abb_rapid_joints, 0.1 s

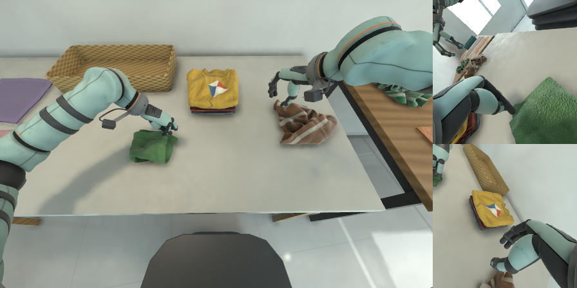R joints 94 81 -70 122 91 -64 61, 528 -171 162, 4 3 -100, 87 48 5, 29, tips 13 19 104, 18 61 105, 3 60 105. L joints 56 57 -35 104 124 -91 -20, 490 158 46, 0 0 -100, 7 100 0, 0, tips 6 -46 101, 17 -27 98, 5 -41 60. Torso joints 153. Base. Head 0 45. Camera 200 0 467, 51 0 -86, 0 -100 0
T_ROB_R: MoveAbsJ [93.7,81.0,-70.0,122.5,91.3,-64.3,60.5], vmax, fine, tool0;
T_ROB_R: g_MoveTo 29.5;
T_ROB_R: Set_thumb [12.7,18.5,104.2];
T_ROB_R: Set_index [17.7,60.8,104.8];
T_ROB_R: Set_middle [3.4,60.4,105.0];
T_ROB_L: MoveAbsJ [56.2,56.9,-35.0,103.7,123.7,-90.7,-19.9], vmax, fine, tool0;
T_ROB_L: g_MoveTo 0.0;
T_ROB_L: Set_thumb [6.1,-46.0,101.3];
T_ROB_L: Set_index [17.1,-26.6,97.9];
T_ROB_L: Set_middle [4.9,-40.5,60.1];
Set_torso [153.0];
Set_base [0.0,0.0,0.0];
Set_head [0.0,44.7];

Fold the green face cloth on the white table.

T_ROB_R: MoveAbsJ [91.9,79.4,-69.1,123.9,90.2,-60.6,55.3], vmax, fine, tool0;
T_ROB_R: g_MoveTo 29.6;
T_ROB_R: Set_thumb [12.6,18.5,104.1];
T_ROB_R: Set_middle [3.5,60.5,105.0];
T_ROB_L: MoveAbsJ [56.6,57.5,-34.8,104.1,124.3,-90.7,-19.2], vmax, fine, tool0;
T_ROB_L: Set_thumb [11.3,-39.9,102.1];
T_ROB_L: Set_index [15.9,-39.8,104.9];
T_ROB_L: Set_middle [4.9,-38.9,59.7];
Set_base [0.1,0.0,0.0];
Set_head [0.1,44.6];
